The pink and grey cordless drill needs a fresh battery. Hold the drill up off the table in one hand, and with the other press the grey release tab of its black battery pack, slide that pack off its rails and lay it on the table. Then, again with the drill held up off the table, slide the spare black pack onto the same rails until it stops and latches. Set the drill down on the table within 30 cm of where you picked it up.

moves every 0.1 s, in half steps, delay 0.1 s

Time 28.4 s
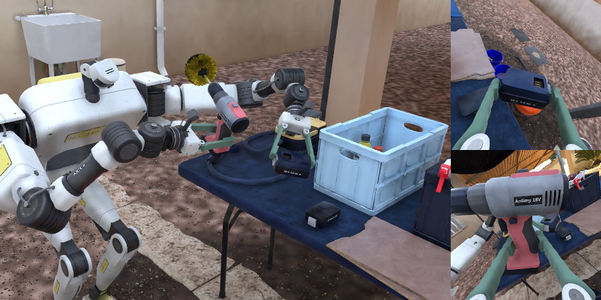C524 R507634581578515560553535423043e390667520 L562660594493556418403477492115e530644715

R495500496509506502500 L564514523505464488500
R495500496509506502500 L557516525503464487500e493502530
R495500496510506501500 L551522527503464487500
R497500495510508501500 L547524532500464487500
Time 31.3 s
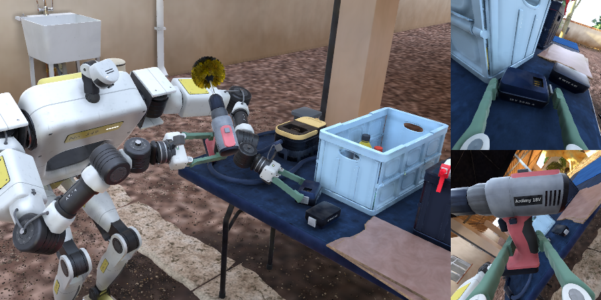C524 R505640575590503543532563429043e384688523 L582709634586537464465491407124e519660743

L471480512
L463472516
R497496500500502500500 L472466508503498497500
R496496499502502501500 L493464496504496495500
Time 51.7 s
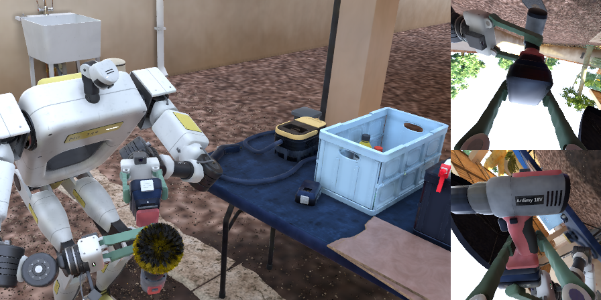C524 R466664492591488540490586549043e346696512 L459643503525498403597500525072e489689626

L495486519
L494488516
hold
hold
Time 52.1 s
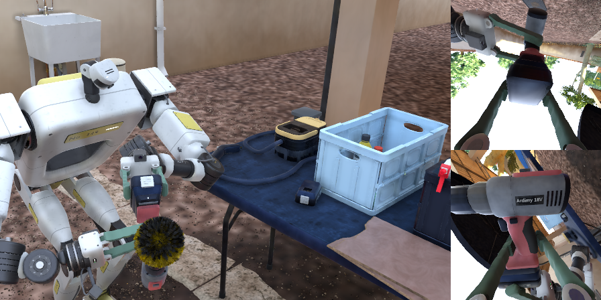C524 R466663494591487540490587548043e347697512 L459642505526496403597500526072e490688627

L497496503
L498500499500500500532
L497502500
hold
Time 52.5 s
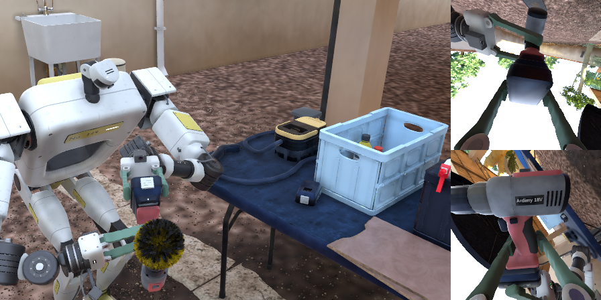C524 R466663493591487540490587549043e347696512 L459642504526496403597500526078e490688627

hold
hold
hold
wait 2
L497498513
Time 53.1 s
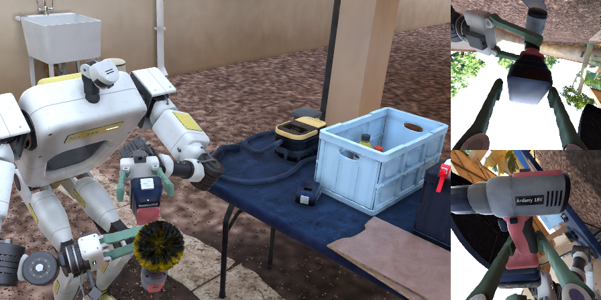C524 R466663493591487540490586550043e347697512 L459642504526497403597500526104e490688627

L492498528
L487500547
R500492503 L485498561
R505494507494500498500 L494492566500500494500e542480525
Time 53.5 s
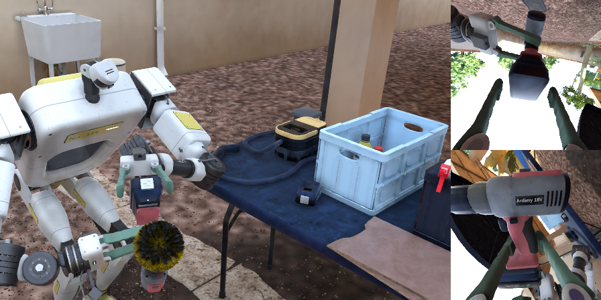C524 R466663493591487540490586550043e347697512 L458643509526496403597500526104e492688628

R512496513488500495500 L511484564498502487500e551476535
R524498521481500495500 L539470556496502481500e557486551
R534500528474500494500 L559458548492502472492e555500565
R540502534470500493500 L572452542493502465500e557500575
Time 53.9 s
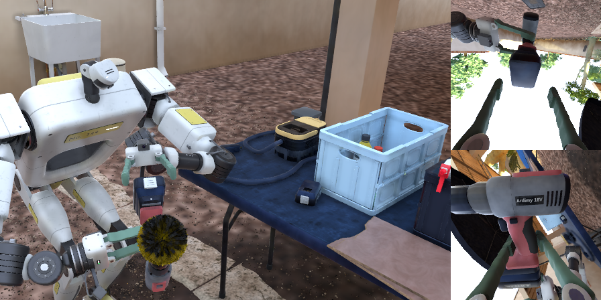C524 R469664495590488541492590544043e348696512 L461639522524493403597492525104e503684636

R543500533468500491500 L574452539495502462500e561488580
R543502533470500493500 L574454539495502462500e561474583
R541502532470500493500 L573456538498502462500e558462583
R541502532470500493500 L570460535501500462500e554454582
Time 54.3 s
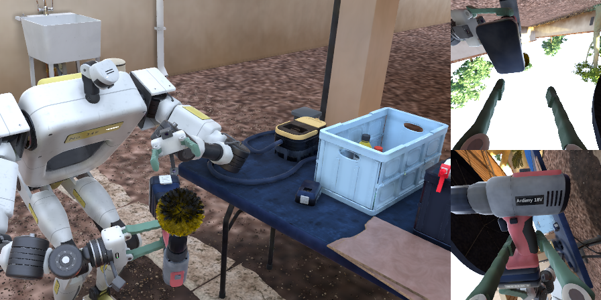C524 R479666502590492543498597523043e353694512 L477630531520483404591468525096e516682653

R541502532471500491500e529500509 L567464536501500462500e548450580
R541502532471502491500e529502509 L564468533504500461500
R540504534471500491500e523496507 L562472532507500461500
R538500532471500491500e521488502 L558472533508500462500
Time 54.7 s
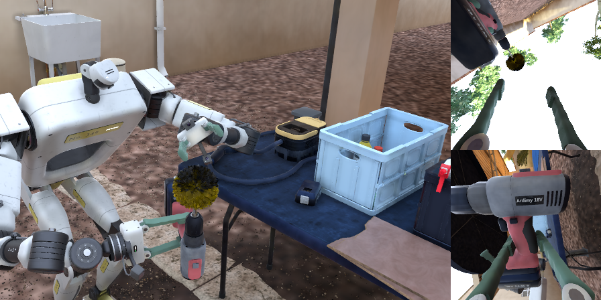C524 R488668508590497544503600501043e359694513 L492622538514479403578442524096e526671670

R538502529471500494500 L555476534510500464500
R539502531471500494500 L554480530511500462500
R538502529472500492500 L551484527513502463500
R535502530474500491500 L548486527514502465500
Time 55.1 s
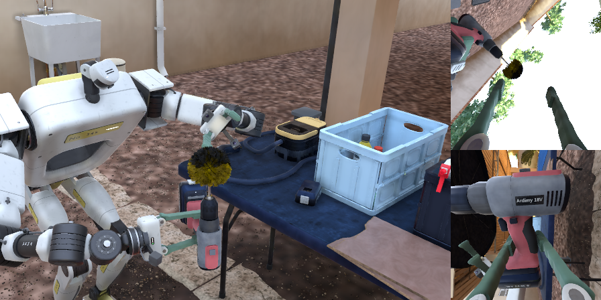C524 R497670515589502545509597479043e364691514 L504617544509482402558421519096e531661685

R536500528474500491500 L543488526514502465500
R536502528474500494500 L542492525514502465500
R536502528475500495500 L539496525517502465500
R534502528477500493500 L537496524518502466500
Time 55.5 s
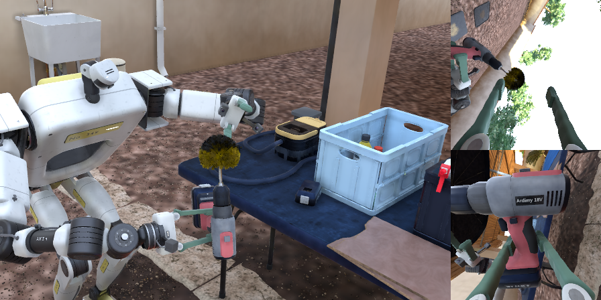C524 R505672521589505545515590459043e370688515 L514615550504491400535407510096e532653694

R532500527475500492500 L535496524518502466500e500456528
R533500526475502492500 L533500523518504466500
R533500526477500493500 L532504521518504466500
R532504527478500495500 L530508520520504467500
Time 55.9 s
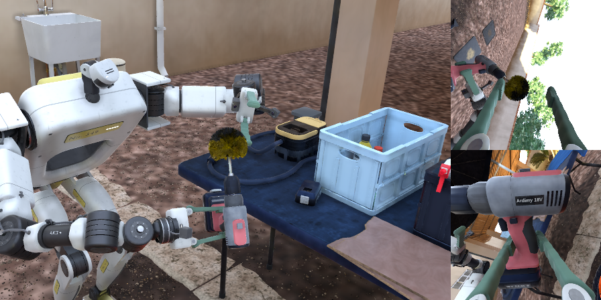C524 R513674527590509543519580443043e374686516 L523615555501504400510401496096e532644700

R532500524480500493500 L527506520520504467500
R531498526480500493500 L524508521520506467500
R529498525478500495500 L523510519520506467500
R530500523478500495500 L521512518521508468500
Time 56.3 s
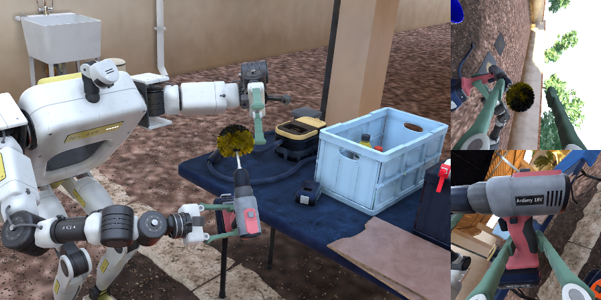C524 R521676532590512541523567430043e380684518 L529618559500519402485403482096e531638702

R530500523481500495500 L520514517521508468500
R528500523481500495500 L519514518521508468500
R529500525481500495500 L517516517521508468500e494460495
R529498522481502495500 L516518516520510470500
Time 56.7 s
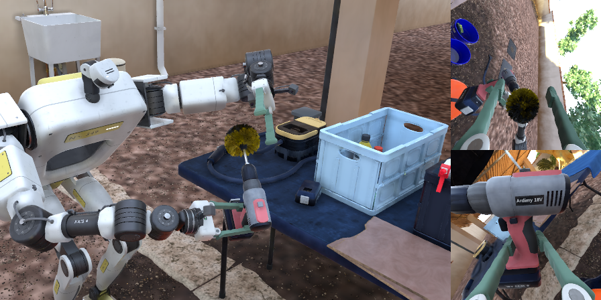C524 R528677537591515539526554420043e385681520 L534621562500534406461413469096e530630701

R528498523481500495500 L516520516522510471500
R526498522482500493500 L513520516523510470500
R526498522484500494500 L511520515523512470500
R526500522483500496500 L510522513523514470500
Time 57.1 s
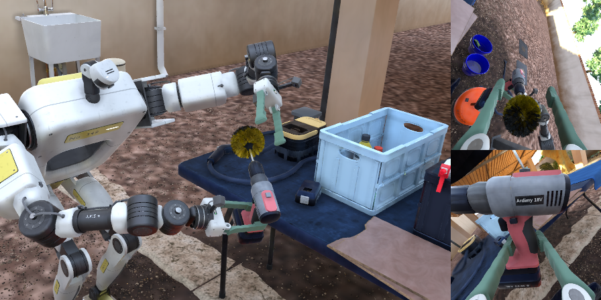C524 R535679542592517536528539412043e389679523 L538625566502548412440430460096e529623699

R527496520483500496500 L511522515520512470500
R524500521483500496500 L508522515520514470500
R524498521484500494500 L508526515522514471500
R523498519485500496500 L505526512522514471500
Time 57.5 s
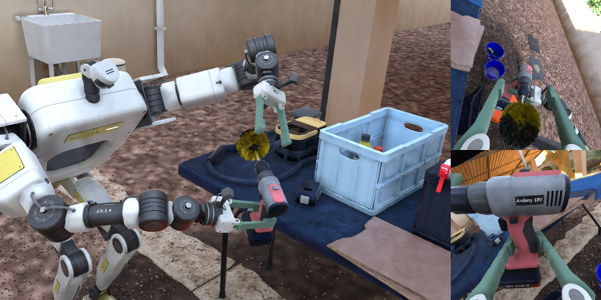C524 R541680546592519534529524407043e394677526 L541631569506560420422453459096e527617695

R523496519485500496500 L505526512522516471500
R523498519485500496500 L505526512520518473500e487470484
R524500521485500496500 L504526511520518473500e487472484
R524498518485500496500 L504526511519516474500
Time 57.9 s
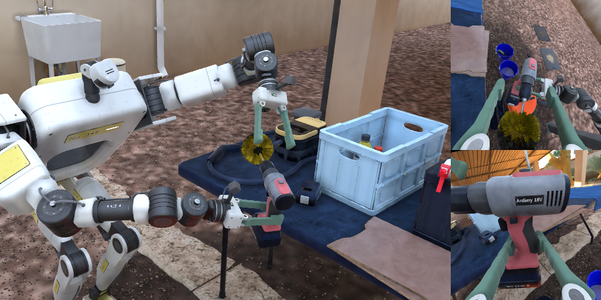C524 R547682551593520531530510405043e399674530 L542637571510571430410477464096e525611691

R520496517488500495500 L502524510518516476500
R514494512493502496500 L501518508514512483500
R508496509496500499500 L498510506510508488500
hold
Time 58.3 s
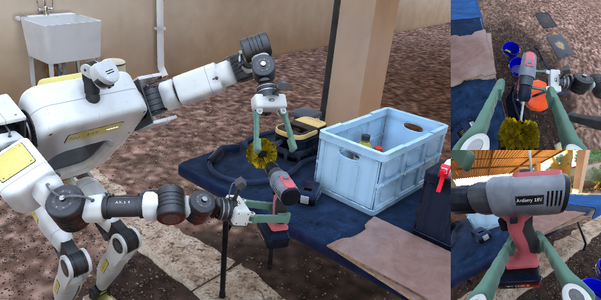C524 R552683554594520529530498405043e403673533 L543642573515577438404496473096e523608688

hold
R497492500504500501500 L499498502
R497492500507500501500
hold
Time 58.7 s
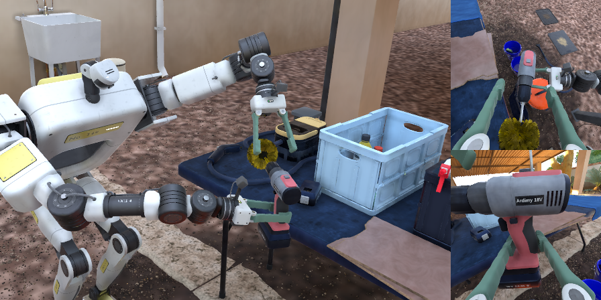C524 R552683554594521529530497405043e403672534 L543643573516578439403500474096e523607687

hold
hold
R499492502504500501500
hold
L496498502
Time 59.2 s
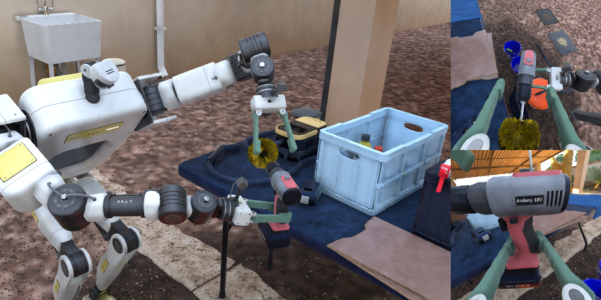C524 R552683554593520529530499405043e403673534 L543643573516578439403500474096e523607687

hold
hold
hold
L500506494
L502518486
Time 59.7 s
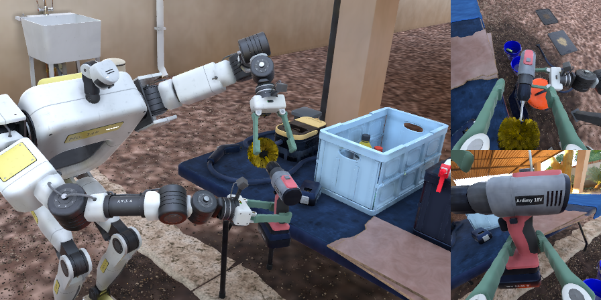C524 R552683554593520529530499405043e403672534 L543643573516578439403500474096e523607687

L503532474
L507540467503498500500
L507542467
L506536471
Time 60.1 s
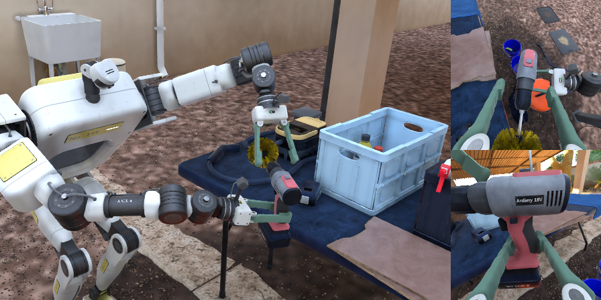C524 R552683554593520529530499405043e403672534 L545651567516579441404500473096e523610683

L505530478500500500500
L504522483
L500520484
L500518484
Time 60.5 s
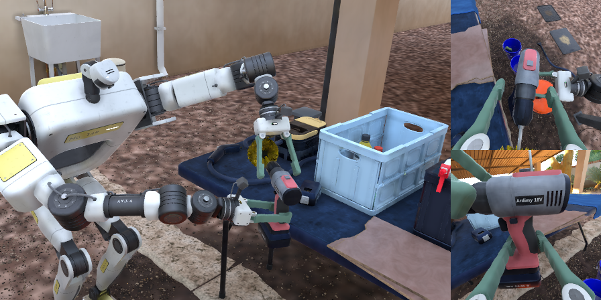C524 R552683554593520529530499405043e403672534 L546658562516579441404500473096e524613678

L502512488
L501508493
hold
hold
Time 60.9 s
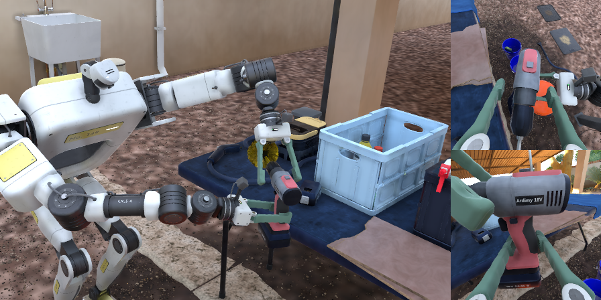C524 R552683554593520529530499405043e403672534 L547661559516579441404500473096e524615676

L497496503500500500460
L499496502500500500460
L499498502500500500460
L497498500500500500460
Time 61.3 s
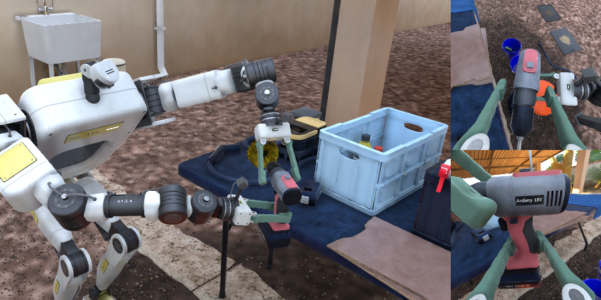C524 R552683554593520529530499405043e403672534 L547661559516579441404499473083e524615675

L497498503498500499460
L499498502498500499460
L497498503500500500490
L497498500500500500490
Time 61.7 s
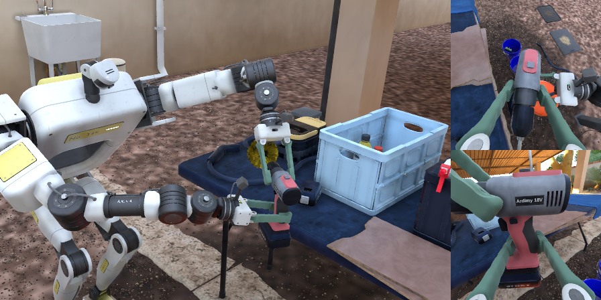C524 R552683554593520529530499405043e403673534 L547661560516579441404500473053e524615676

L497498500500500500490
hold
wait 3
R499496502500500500540
R499496502500500500540
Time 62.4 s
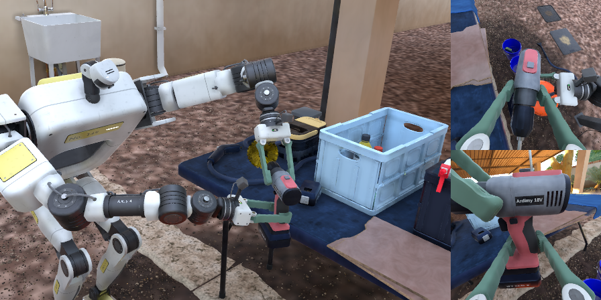C524 R552683554593520529530499405043e403672534 L547661559516579441404500473053e524615676

R497496503502500501540
R494508500503502503535
R496506499
R497504500500500500500
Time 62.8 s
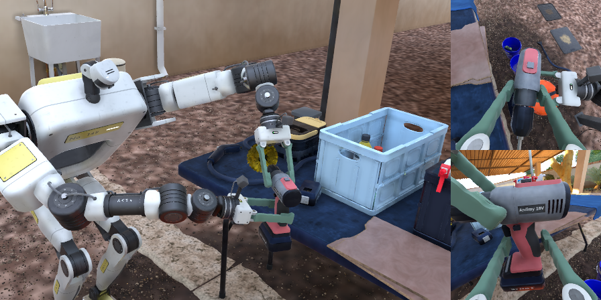C524 R552682555594520529530499405076e403672534 L547663559516579441404499473053e524616675

hold
hold
R491500498
R481496497
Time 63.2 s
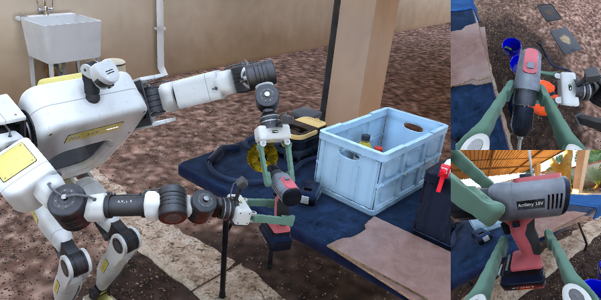C524 R552682554594520529530499405085e403673534 L547662559516579441404499473053e524615675

R465492492 L497488503
R451488487
R439486482 L499488502
R435484481e445520459 L502488501
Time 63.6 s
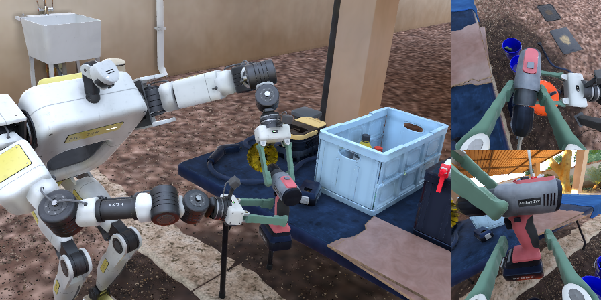C524 R546681552594520529529499404085e397675528 L547662559516579441404499473053e524615675

R437484481e449518465 L516484503498494499500
R446486486 L537480505498488499500
R458490491 L560476516498484499500
R470492493497498500500 L578476532498478499500
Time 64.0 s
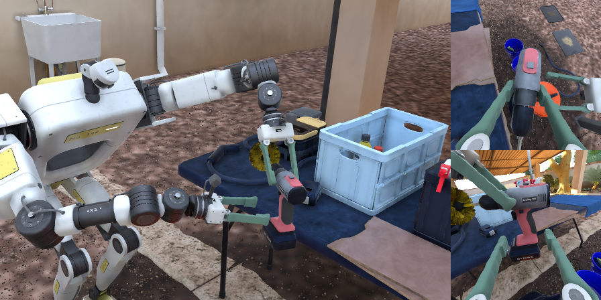C524 R533678548594520529529499404085e386679520 L551661559519579442405500469053e524614674

R478492495 L583470554497476497500
R481492497498500499500 L577474570497478497500e507492545
R483494499 L569480582498480499500e508496559
R486494498 L563488590498482499500e511504562
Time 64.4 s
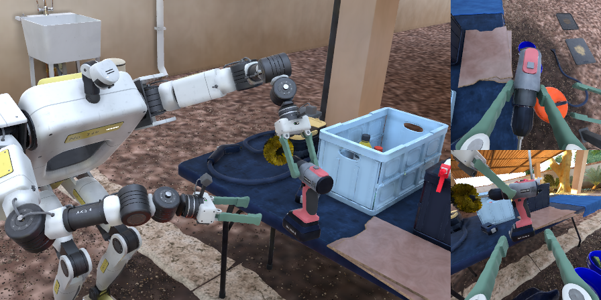C524 R528677547594520528529498404085e381679517 L569657569528579445411500454053e524613679

R488496495 L554492590498484499500e510508569
R487494497 L547494590498488499500e509510567
R487496500498500499500 L536498578498490499500e506510558
L523502556498492499500e505512544
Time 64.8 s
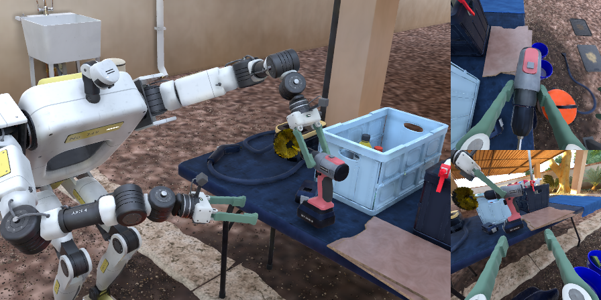C524 R525677546594520528529498404085e379680516 L582657588535578448417500444053e526615692

R496498499 L510508532e504514532
L501514514e503512521
L499516504e504510508
L497514500e503508503
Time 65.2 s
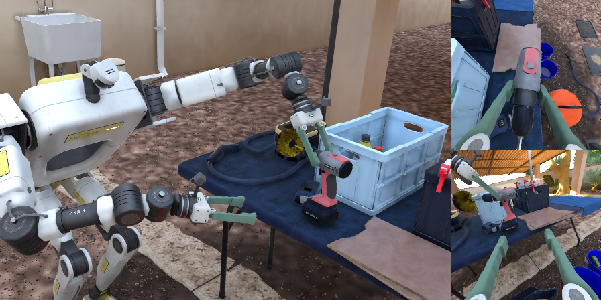C524 R524677546594520528529497404085e378680516 L585661597537578450419500441053e527618699

L500510497e503508500
L502504494e501502496
L505500491
L505502488
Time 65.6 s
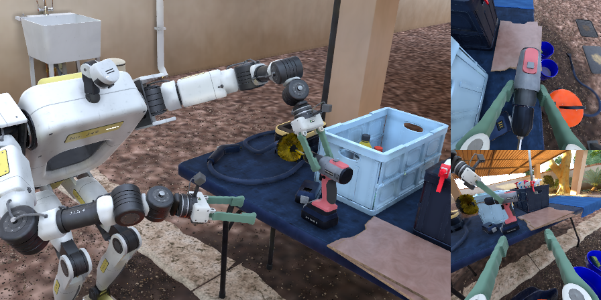C524 R524676546594520528529497404085e378680516 L586665596537578450419500441053e528620699

L505502491
R499498502 L502500494
L500500497
L498498499
